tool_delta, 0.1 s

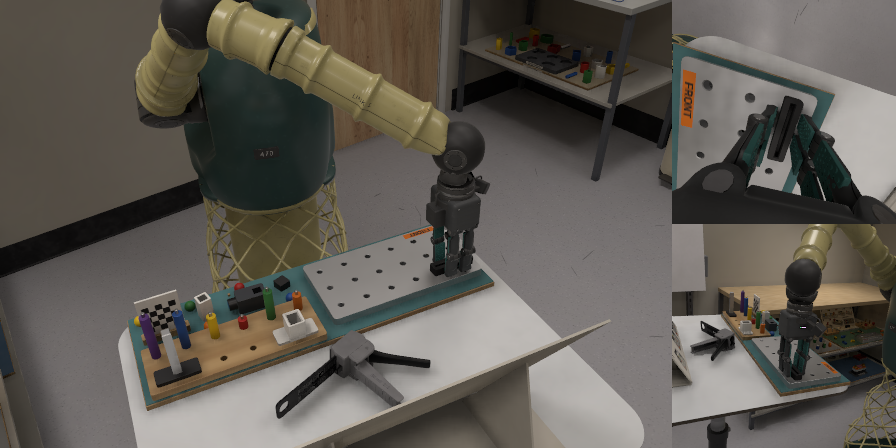R 172 736 891, 1 100 -1, 40 -1 -92, 29. Camera 785, -3 59 81, 100 6 0

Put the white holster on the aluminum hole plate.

R500500495500500500507
